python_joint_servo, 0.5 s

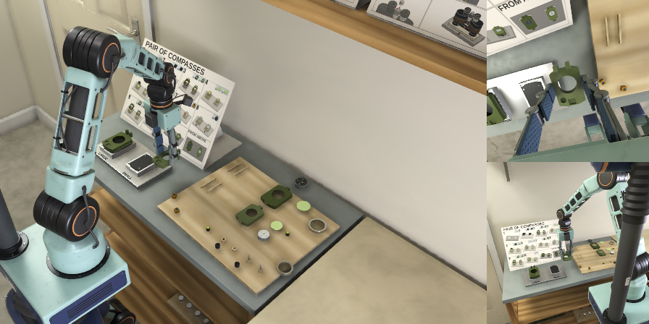R joints -16 22 11 111 -6 48 28, 433 182 109, 0 -1 -100, 3 -100 1, 51. Torso joints 352. Base. Camera -271 -859 1147, 53 54 -65, 72 -69 2
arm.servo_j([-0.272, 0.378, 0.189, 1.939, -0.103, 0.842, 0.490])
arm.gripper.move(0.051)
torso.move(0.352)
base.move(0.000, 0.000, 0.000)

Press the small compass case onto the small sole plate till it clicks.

arm.servo_j([-0.449, 0.449, 0.218, 1.892, -0.128, 0.813, 0.699])
arm.gripper.move(0.040)
